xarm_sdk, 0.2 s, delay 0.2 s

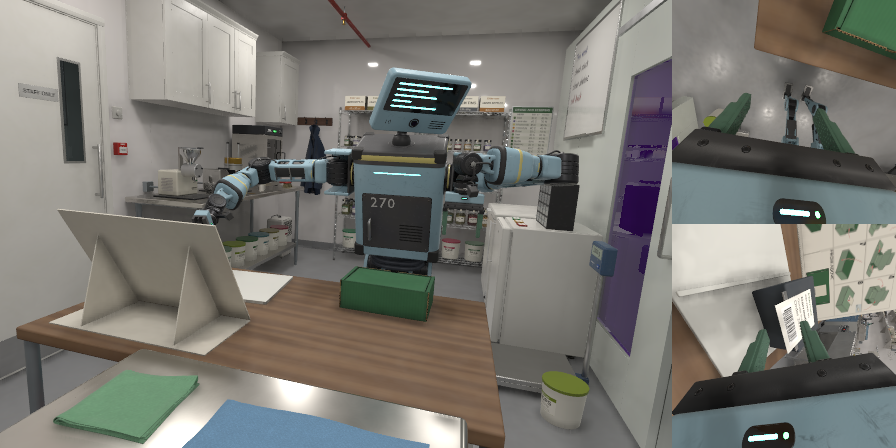R 513 -601 957, 83 16 -54, 54 4 84, 44. L 361 237 1058, 0 0 -100, 0 -100 0, 88. Base. Camera 1658 198 1280, -95 -26 -17, -27 96 4
right.set_servo_cartesian([513.0, -601.3, 956.7, 122.5, -3.0, 98.8])
right.set_gripper_position(342)
left.set_servo_cartesian([360.6, 237.4, 1057.7, 179.9, 0.1, 0.2])
left.set_gripper_position(679)
base.move(0.0, 0.0, 0.0)

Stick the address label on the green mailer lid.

right.set_servo_cartesian([530.0, -600.1, 952.0, 122.6, -2.9, 98.8])
left.set_servo_cartesian([360.3, 237.4, 1057.8, 179.9, 0.0, 0.2])
base.move(0.1, 0.1, 0.0)
